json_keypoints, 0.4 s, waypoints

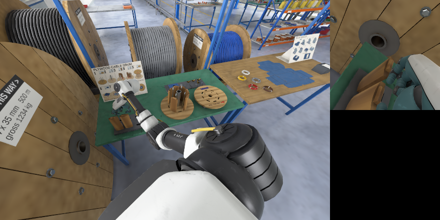R 563 -130 960, 0 0 -100, 41 91 -1, 21, tips 17 22 106, 17 72 108, 6 44 74, -10 40 66, -22 39 60. Base. Head -41 51. Camera 50 -53 1546, 47 -41 -78, -66 -76 0
{"arm": {"points": [563.1, -129.3, 1080.3, 554.2, -148.3, 960.4, 570.9, -111.1, 960.2], "thumb": [16.6, 22.0, 106.3], "index": [16.7, 71.9, 107.9], "middle": [6.4, 43.7, 74.2], "ring": [-10.1, 40.4, 65.8], "little": [-21.7, 38.9, 59.7]}, "base": [0.0, 0.0, 0.000], "head": [-0.714, 0.891]}

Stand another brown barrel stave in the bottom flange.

{"arm": {"points": [562.4, -129.9, 1064.8, 553.5, -149.1, 944.9, 570.5, -111.4, 944.7], "index": [16.8, 71.0, 108.1], "middle": [6.4, 43.7, 74.3], "little": [-21.5, 38.8, 59.8]}, "base": [-0.1, 0.2, 0.000]}
